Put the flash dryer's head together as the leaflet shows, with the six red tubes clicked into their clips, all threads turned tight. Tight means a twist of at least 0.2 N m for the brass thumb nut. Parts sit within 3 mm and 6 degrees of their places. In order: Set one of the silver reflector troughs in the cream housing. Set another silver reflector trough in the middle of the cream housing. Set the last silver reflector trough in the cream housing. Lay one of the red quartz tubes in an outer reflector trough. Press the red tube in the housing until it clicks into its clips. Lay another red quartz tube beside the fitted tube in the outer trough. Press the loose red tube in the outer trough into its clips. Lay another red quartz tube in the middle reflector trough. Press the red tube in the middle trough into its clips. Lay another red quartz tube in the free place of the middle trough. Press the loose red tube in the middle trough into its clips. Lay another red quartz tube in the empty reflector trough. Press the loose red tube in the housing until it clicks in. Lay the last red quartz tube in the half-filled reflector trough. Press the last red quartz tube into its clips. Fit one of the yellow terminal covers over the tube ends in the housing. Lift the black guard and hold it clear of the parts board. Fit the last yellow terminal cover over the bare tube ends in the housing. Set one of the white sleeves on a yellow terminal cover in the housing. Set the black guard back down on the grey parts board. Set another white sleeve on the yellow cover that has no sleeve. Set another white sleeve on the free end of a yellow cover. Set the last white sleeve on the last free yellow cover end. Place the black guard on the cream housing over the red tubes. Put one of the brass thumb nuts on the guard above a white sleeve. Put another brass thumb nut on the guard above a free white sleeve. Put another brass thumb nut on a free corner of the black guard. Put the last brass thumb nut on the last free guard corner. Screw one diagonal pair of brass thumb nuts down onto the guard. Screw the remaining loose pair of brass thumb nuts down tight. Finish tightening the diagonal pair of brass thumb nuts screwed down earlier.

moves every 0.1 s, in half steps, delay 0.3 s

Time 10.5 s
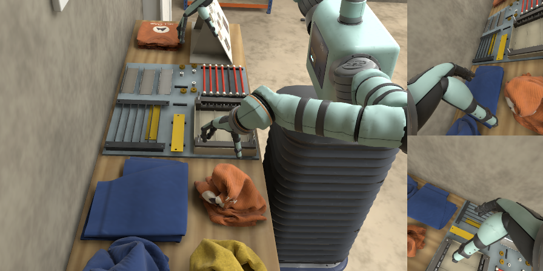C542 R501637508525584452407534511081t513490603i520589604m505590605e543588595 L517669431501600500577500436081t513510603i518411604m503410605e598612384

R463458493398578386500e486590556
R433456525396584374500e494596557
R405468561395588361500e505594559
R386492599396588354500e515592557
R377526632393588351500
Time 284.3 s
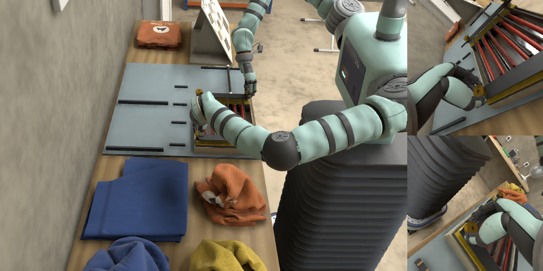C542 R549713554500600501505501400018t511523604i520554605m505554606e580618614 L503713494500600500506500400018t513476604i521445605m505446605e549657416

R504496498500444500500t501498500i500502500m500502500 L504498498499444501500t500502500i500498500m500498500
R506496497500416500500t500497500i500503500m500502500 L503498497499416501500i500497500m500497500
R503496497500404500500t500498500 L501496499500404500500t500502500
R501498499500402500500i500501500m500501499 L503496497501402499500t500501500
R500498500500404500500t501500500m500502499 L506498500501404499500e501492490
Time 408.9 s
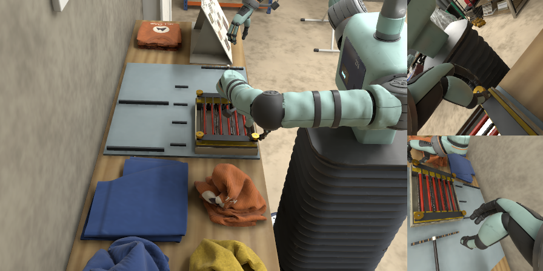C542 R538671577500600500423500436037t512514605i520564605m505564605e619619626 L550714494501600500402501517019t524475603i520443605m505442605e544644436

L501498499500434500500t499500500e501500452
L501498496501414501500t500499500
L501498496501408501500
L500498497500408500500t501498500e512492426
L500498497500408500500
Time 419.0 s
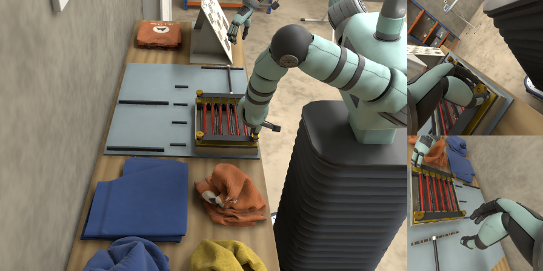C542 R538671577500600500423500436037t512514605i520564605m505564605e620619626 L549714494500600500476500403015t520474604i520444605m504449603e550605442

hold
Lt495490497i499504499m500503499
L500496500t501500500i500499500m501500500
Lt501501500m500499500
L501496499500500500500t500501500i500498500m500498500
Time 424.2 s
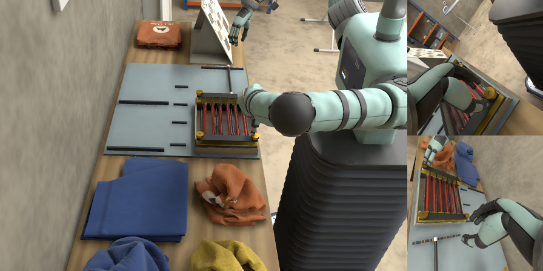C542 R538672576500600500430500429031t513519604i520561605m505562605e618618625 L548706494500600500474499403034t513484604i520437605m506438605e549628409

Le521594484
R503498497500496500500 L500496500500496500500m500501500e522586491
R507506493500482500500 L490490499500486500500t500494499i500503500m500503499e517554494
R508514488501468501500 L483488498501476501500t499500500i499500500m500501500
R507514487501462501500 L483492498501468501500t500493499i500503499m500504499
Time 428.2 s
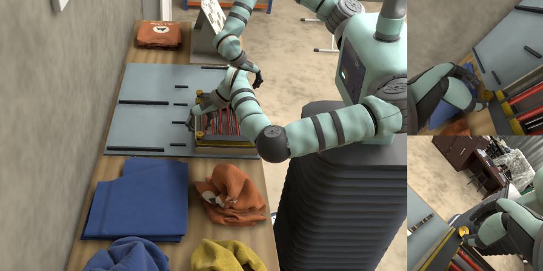C542 R549706555501600500600499508029t513519604i520560605m505561605e559615593 L504708494500600500599500517030t513482605i520440605m506439605e548661426

hold
hold
R501496499
hold
R500496500
R500498500
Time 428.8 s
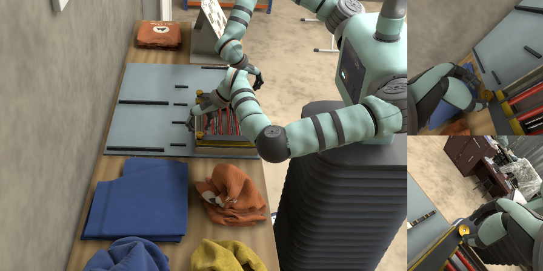C542 R549707554500600500599500517029t513519604i520560605m505561605e557615590 L504708494500600500599500517030t513482605i520440605m506439605e548661426

hold
hold
R504506498 L503506497
R507516498 L505516494
R506518500499510501500 L504518496501510501500
R503516500499522501500 L503516497501522501500
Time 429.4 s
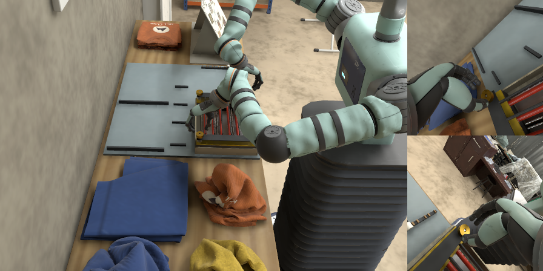C542 R549708554500600500599500517029t513519604i520560605m505561605e557615590 L504708494500600500599500517030t513482605i520440605m506439605e548661426

R503512500500524500500 L501512499500524500500
R503510500500520500500t500501500i500499500m500499500 L501510499500520500500t500498500i500501500m500501500
R501506499500514500500t500504500i500498500 L503506497500514500500t500495499
R501504499500514500500t500500501i500499500 L503504497501514499500t500493499i500502500m500502500
R504502498500538500500i500501500 L501502499501538499500t500496499
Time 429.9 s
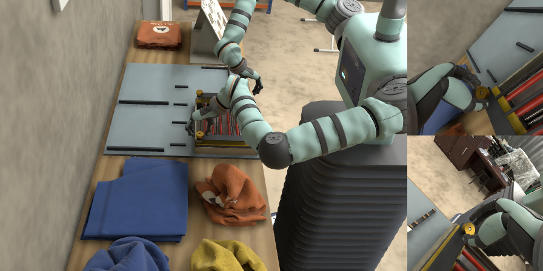C542 R550712554500600500600500505029t513519604i520560605m505561605e557619593 L504712493500600500600500505030t513482605i520440605m506439605e550664422

R504500498500560500500t500501500i500498500m500498500 L501500499501558501500t500500501i500502500m500502500
R503498500500544500500t500506500i500495500m500496501 L501498499501544501500t500502500i500504500m500504500
R501498499 L501498499500518500500i500504500m500504500
R503498497500504500500t500505500i500495500m500496500 L501498499500504500500i500505500m500504500
Rt500500499i500495500m500494500 L501498499500502500500t500501500i500499500m500505500
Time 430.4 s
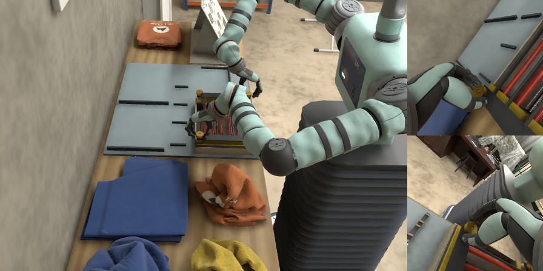C542 R550714554500600500597500474027t513519605i520559605m505559605e561622599 L504714493500600500597500475024t513478604i520442605m506441605e551664416

Rt500507498i500498499m500497499
R501500499499502501500t501515495i499495498m500494497 L503498497500504500500t500497499i500503499m500501499
R501498499499516501500t502524492i498492497m500492495 L503498497500516500500t501488497i499508498m499504497
R501498499500532500500i498491497m500491496 L503498500500530500500t501481495i499512497m499508496
R504498498500538500500 L503496500501538501500t501487497i499508498m500506498
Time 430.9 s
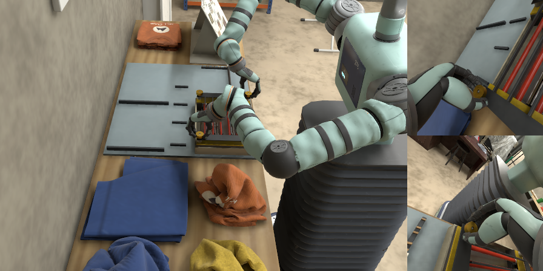C542 R550714554500600500594500466020t513522605i520554606m505555606e562622600 L504714494500600500594500466022t513480604i520444605m506446606e551663415

R504498498500538500500t504521493 L501496499501540501500i499508498
R503498497500538500500m499490496e516498515 L501498499500538500500t500486496i498510497m500506498
R503498497500538500500 L503498500500538500500t499484495i498512496
R503498497500540500500 L503496500500540500500t498482494i498513496m500506497
R504498498500540500500 L504496498501540499500t497482494m500505498
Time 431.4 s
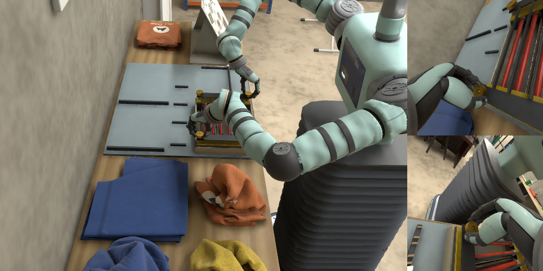C542 R550714554500600500580500440018t510524604i520554605m506555605e568623606 L504715493500600500580500440018t516477604i520445605m505448604e552661411

R504498498500538500500t507522492i499490497m500492497 L504496498501540499500
R503498497500536500500 L504496501500536500500t495483494i499514495
R504496498499522501500 L504496501500522500500
R504496498499508501500 L506496500500510500500
Rt509522493i497491497
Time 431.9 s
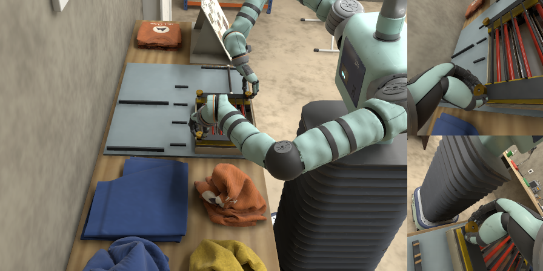C542 R550715554500600500556500417017t509524604i520553605m505554605e573623611 L503715493501600501556500417016t517476604i519444606m505450604e552659410

hold
Rt507517495i498493498m500493498 Lt495487496i499510497m500503499
Rt502506498i500497499m500498499 Lt498496499i500504499m500501500
R504496498t500499500i501500500m500501500 L506494500500500500500t500501500i500499500m500499500
R504496498500500500500t500499500i501501500m500501500 L506494500500498500500t500501500i500499500
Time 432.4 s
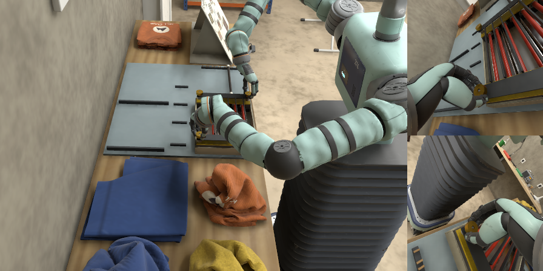C542 R550714554499600500547500412017t509524604i520553605m505554605e575623612 L503715493500600501547500412016t517476604i520445605m505450604e551659410

R504496498500494500500t501499500i500502500m500502500 L506496500500494500500t500502500i500498500m500498500
R503496500500466500500t501499500i500503500m500502500 L504496498499468501500t500502500i500498500m500498500
R503496500500438500500t501497500i500504500m500504500 L506496497499438499500t500503500i500497500m500496500
R501496499500426500500 L506498497500424500500t500502500m500497499
R500496497503422500500 L503498497500422500500
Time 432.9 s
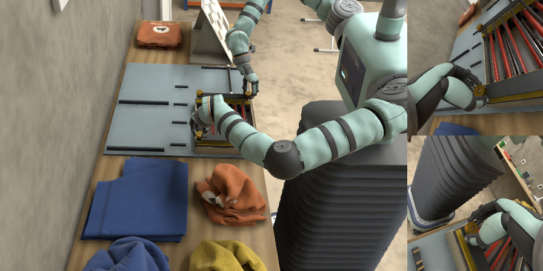C542 R550714554499600500549500413021t508522604i521555605m505556605e575623612 L503714494500600501549501413020t517478604i520442606m505448604e551659410

R500498497503422500500t501499500i500501500 L501496499500422500500
R499498499501428501500t503504500i499498500m500497500e457492449 L501496499499426501500t496498501i500504500m501500501
R500498500500458500500t503506500i499496500m500495500 L503496500499454501500t496496501i500506500m501502502
R501498499i499496500 L503496500i500506499
Rt501500500i499496500m500495500 Lt499494500i500502500m500504501
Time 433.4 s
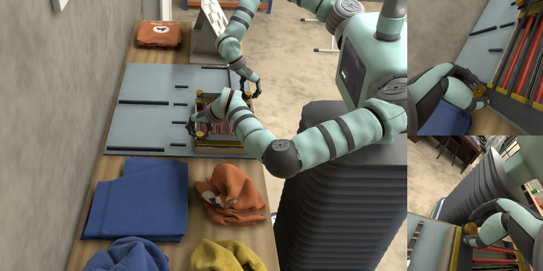C542 R550714554500600500593500462028t509519604i521559605m505560605e563623601 L504715493501600501592499461026t517481604i520440606m505444604e551661414

Ri500498500m501500500 Lt499494500m500506500
Rt502508498i499497499m500497499 Lt500495499i499503500m500502499
R503498500500504500500t502517495i499494498m500494497 L501500499500504503500t501488496i499508498m500506497
R503498500500518500500t503523492i499492497m499491496 L501500499500518503500t501480493i498512496m499509495
R503498500500532500500t503522493i499492497 L501500499500532500500t502478492i499512496m499510495
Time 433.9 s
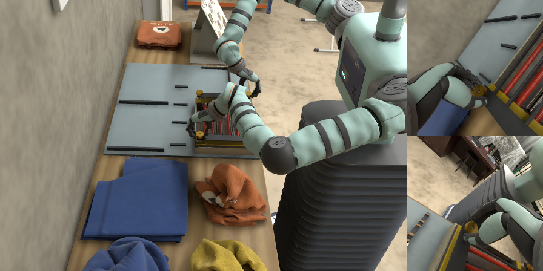C542 R550714554500600500598500480021t512521605i520555605m505555606e560622597 L504714493501600501598499480020t513477605i520443606m505446606e550663417

R504498498500538500500i499492497m500491496 L501498499500538500500t501477492i498513496m499510496
R504496498500540500500 L501498499501538501500t499478492
R504496498500540500500t507521493i498493498 L501498499501538501500i498513496
R504496498500540500500t509521493 L501498501500540500500t497478492m501508497
R503496497500540500500 L501498501500540500500
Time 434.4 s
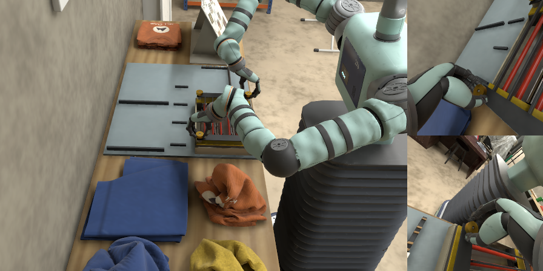C542 R550715554500600500592500462017t509524604i520553604m505554605e563623601 L504714493501600500592500461016t516476604i520444606m504448605e551662414

R504498496500540500500e519498518 L501498501501540501500t493478492m501506497
R503498494499540501500 L504498501501540501500
R501496496499538501500 L504498501501538501500t490478492
R501496496500524500500t510521493m498489496 L503498500500524500500e497490503
L503498500500510500500t488478491
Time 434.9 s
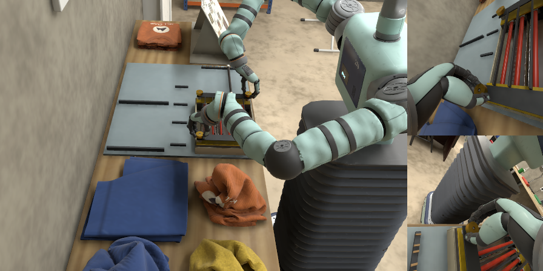C542 R550715555500600500572500431017t509524604i520552604m506555605e569623608 L503714493500600500573500432016t521476604i519444606m504451604e551659410

hold
hold
Rt506511497i500498499m500494498 Lt495489497i500506498m500504498
R500494494t499500500i500501500m501500500 L501496499t501500500i500501500m500501500
R500494494499500501500t500499500m500501500 L501496499500500500500t500501500i500499500m500499500
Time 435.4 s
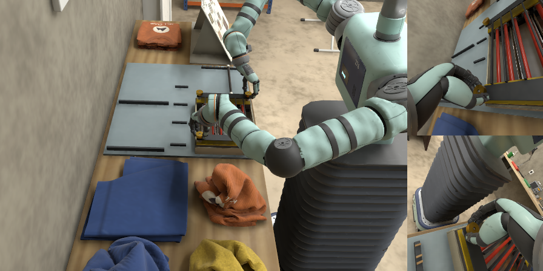C542 R550715555500600500560500420017t508524604i520551604m505556605e572623610 L504714494500600500560500420016t520475604i519445605m504449605e551658410

R498496496499492501500t500499500i500502500m500502500 L503496497500492500500t499501500i500498500m500498500
R500496497500460500500t500499500i500502500m499502500 L504498496500460500500t499502500i500498500m500497500
R500496497500424500500t500498500i500502500m500503500 L506498497500424500500t499502500i500497500m500497500
R500496497500406500500t500497500i499503500 L503498497500406500500t496505500i500495500m500494500
R500496497501408501500t505501500i500501501m500497500 L501496499500408500500t492497500i500504500m501499500
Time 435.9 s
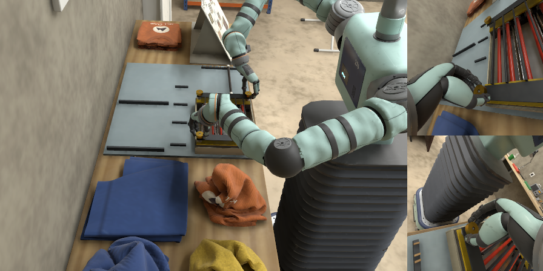C542 R550714554500600500570500428022t508522604i520554604m506558605e570623608 L504714493500600500570500428021t521478605i520443606m504446605e551658410

R500498497501442501500i500499501m500495500 L501496499500444503500t493494500i500506500
Rt504501500 L503498500500480503500t496494500m501500500
Ri500501500m500495500 Lt498499500i500507500
Ri500499500m500499500 L503500497499502499500t500491498i499505499m500503499
R501498499501502499500t501508498i499496499m500497498 Lt501483495i499509497m500508498
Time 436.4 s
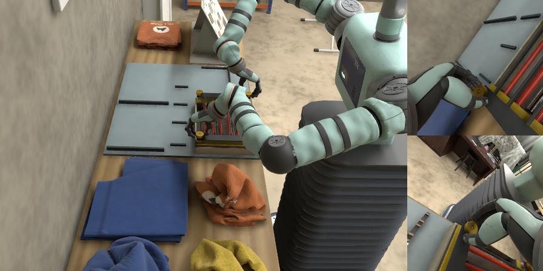C542 R550714554500600499598500480023t512521604i520556605m506556605e561622598 L504714493500600501598500480022t514478605i520444606m505443605e550661417

R501498499501504499500t501513497i499494498m499495497 L501500499500504500500t502477491i498513495m500511496
R501498499500518500500t501510498i499496499m500496498 L501498499500518500500m500508497
R503498500499532501500t501511498i500495499m500496499 L501498499500532500500t502477491i498514495
R503496500500538500500t502512497i499494499m500495499 L500498500501538501500t501478492
R503496500500538500500t503515496i499493498m499494498e516498518 L501498501501540501500i498515495
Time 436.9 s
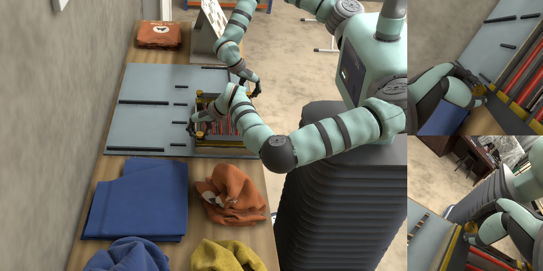C542 R550715554500600500597500477019t512522604i520554605m505554604e560622598 L504714493500600500597500478017t514475605i520445606m505447604e550661417

R504498498500538500500t505517495i499493498m499492497 L503498500500540500500
R504498498500538500500t506519494i499492497m499491496 L503498500500538500500t497477492
R504498498500540500500t507520493 L501498501500538500500
R504496498499540501500 L504498501500540500500t494478492m500504499
R503496497499538501500t508520494 L504498501501540501500
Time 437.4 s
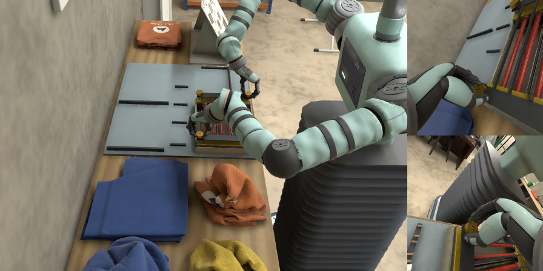C542 R550715554500600500584500445018t509523604i520553605m505554605e565623604 L504714493500600500584500445016t519475604i520444606m505449603e551660412

R500496497500536500500 L503498503501538501500t490479492i498517495m501503499
R501496496500524500500 L503498503500524500500
L503498500500510500500
Lt489479492i498513496m500505498
Rt509519494m500489496
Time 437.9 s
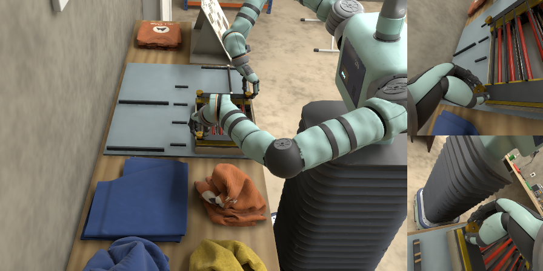C542 R550715554500600500560500420017t509524604i521551604m505556605e572623610 L504714494500600500560500420015t521474604i520446606m505448604e551657410

Rt507515496i498496499m500491497 Lt495484495i499510497m500504498
Rt502505499i499499500m500497499 L500498497500500500500t497495499i500503499m500502500
R498494496t500499500i500501500m499500500 L500496497t500501500i500499500m501500500
R498494496500498500500t500499500m499501500 L501496496500500500500t499501500m500498500
R500496497500492500500t501499500i500502500m500502500 L501498496500492500500t499502500i500498500m500498500
R500496497499458501500t501498500i500502500m500503500 L503498497499458499500t499502500i500498500m500497500
R500496497501422501500t501497500i500503500m500504500 L506498497499424499500t497505500i499494499m500494500
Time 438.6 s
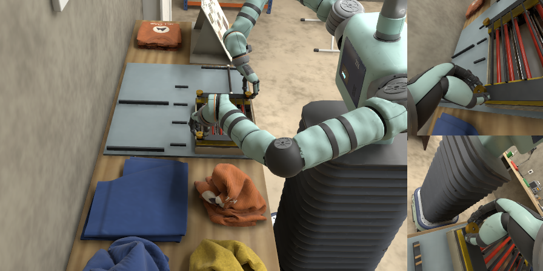C542 R550714554500600500559500419019t508523604i520552604m505556605e573623610 L504714494500600501560501420017t522476605i521445606m505448605e551657410

R500496497501406501500m500502500 L503498497500406500500t494505500i499495499m500494500
R501498499500408500500t503504501i499499501m500497500 L503496497501410501500t492496500i499506500m501502501
R501498499501442499500i499497501m501495500 L504496498500444503500i500505500m501504501
Rt503506500 L503498500499480501500i500506500
R503498500t501502500i500501500m500495500 Lt498500500m500506500
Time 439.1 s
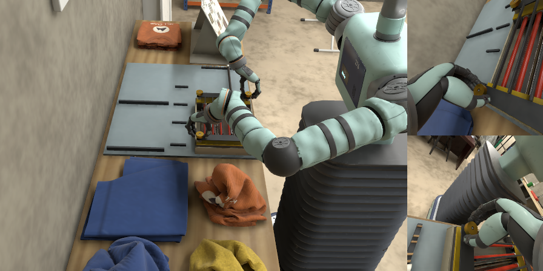C542 R550714554499600499593500464026t510519604i521555605m505560605e562623600 L504714493501600501594499465028t518480605i520439605m505441605e550660415

Rm500495500 Lm500506500
R501500499500502500500t501506499i500496499m500499500 L501500499500502500500m500506499
R501500499500504500500t502514496i499491498m500496498 L503500500500506500500t500493499i500504499m500502499
R503498500500518500500t503522493i498488497m499492496 L504500498500518500500t501484496i499508498m499505497
R503498500500532500500t503524491i498488496m499490495e513504518 L504500498500532500500t501476492i498511496m499508495
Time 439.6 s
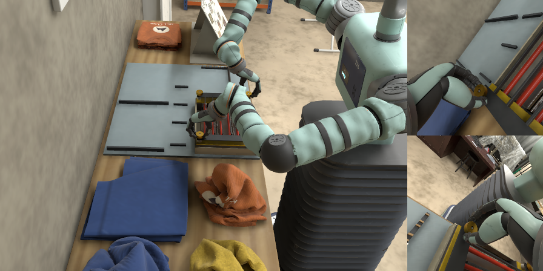C542 R550714554500600500598500480021t511522605i520556606m505555606e560622598 L504714493500600500598500481019t513478605i520444606m506447606e550661417

R503498500500538500500i498488496 L503498500501538501500t501477491i498512496m499509495e502490480
R503498500500538500500t506523492 L501498499501540501500i498514496m500509496
R504498498500538500500 L501498501500540500500t499478492
R504498498499540501500 L501498501500540500500t497478492m500507497
R504498498499540501500 L503498503501540501500t495478492i499515495
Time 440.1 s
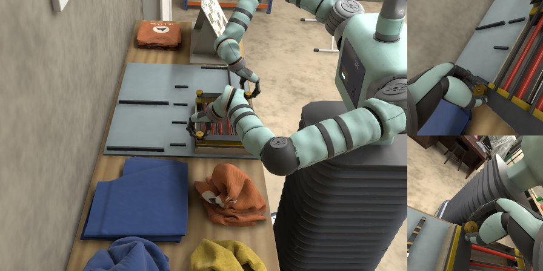C542 R550714554500600500591500458016t508525604i521553605m505554605e564623602 L504714493500600500591500458016t516475604i519444606m505450604e550659413

R503498500500538500500t512522492 L503498503501540501500
R501496499500538500500 L503498503500540500500
R503496497500538500500t515522492m500490496 L503498503500538500500t491478492m501504498
R501498499500524500500 L504498501501524501500
Rt517522492i497489496 L504498501501510501500t487478492i499516495
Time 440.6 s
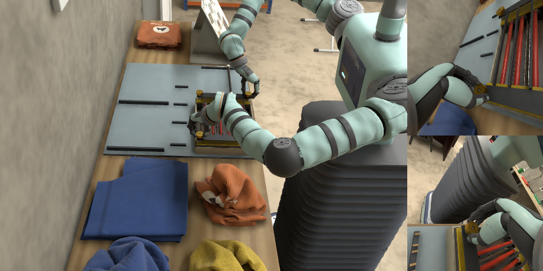C542 R550715554500600500573500431015t504525603i521551605m505554605e569624608 L503714493500600500573500431015t520475604i519444606m504452604e551657410

R504496501499502501500
Lt485478491m500502499
Rt519522492i496488496
R503498500500500500500 L503496500500500500500
hold
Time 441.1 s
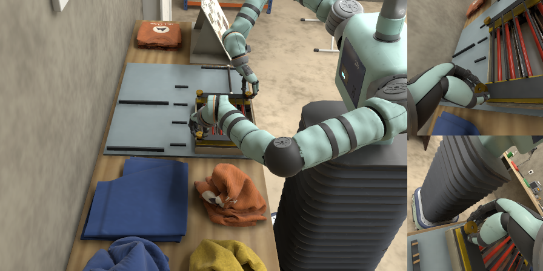C542 R550715554500600500559500420014t504526603i522552605m506553604e573624611 L503714493500600501560501420014t522475604i520443606m505453604e551656410

hold
Lt496482493
Lt504489497i496519494m501505499
Ri496486495 Lt506492498i496519493
Lt508491498i496519493
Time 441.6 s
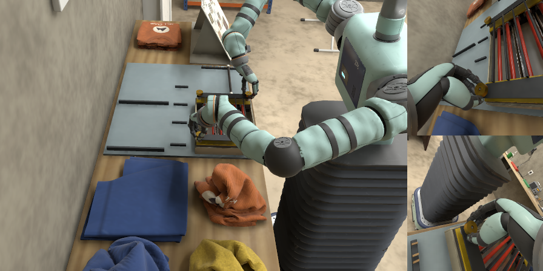C542 R550715554500600500560500420015t505526603i522552605m506553604e572624610 L503714493500600501560501420006t505467601i522444606m504453604e551656410

Rt511513497i497492497m499495498 Lt504494499i498511497m500502499
Rt501501500i500499500m500499500 Lt500499500i500501500m500499500
Rt500499500i500501500m500501500 Lt499500499i500499500m500498500
Rt501499500i500502500m500501500 Lt499501499i500498499m500498499
Rt502498500i500503500m500502500 Lt500502499i500498499m500498499
Rt502497500i500503500m500503500 Lt500503500i500498500m500497500
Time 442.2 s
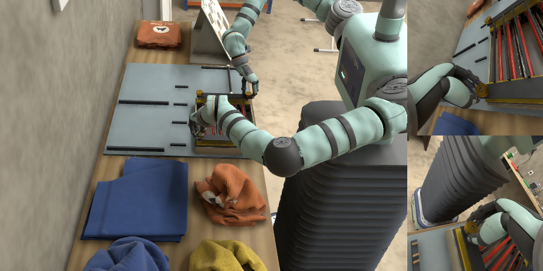C542 R550715554500600500560500420016t504525604i522553606m506554605e573624611 L503714493500600501560501420004t503466602i522444606m505454604e551656410

Rt505491500i500509499m500509500 Lt503510502i499494500m500488501
Rt508491501i499507500 Lt506513503i499493500m500483501
Rt509492501i498505500m500504501 Lt507512503i499497499m500482501
Rt505498500 Lt506508502m500492501
R501496499t502501500m500499500 Lt504505501i499502500m500500501
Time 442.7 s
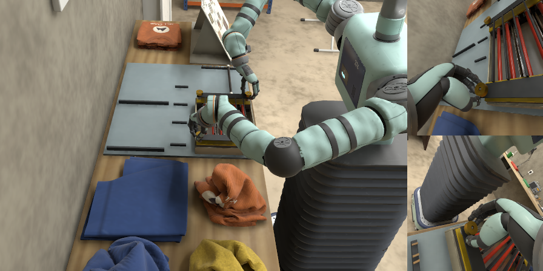C542 R550715554500600500559500420032t508517604i522561605m506562605e573624611 L503714493500600501560501420022t506475602i521437606m505443605e551656410

Lm500503500
R503484500500502500500t500498501i500503500m500503500 L503484497t501505500i500498500m500499500
R504456504500504500500m500503500 L504456496t501504500m500498500
R506440511500510500500t500498500 L508432483500494500500
R506442520500524500500 L511420461500484500500
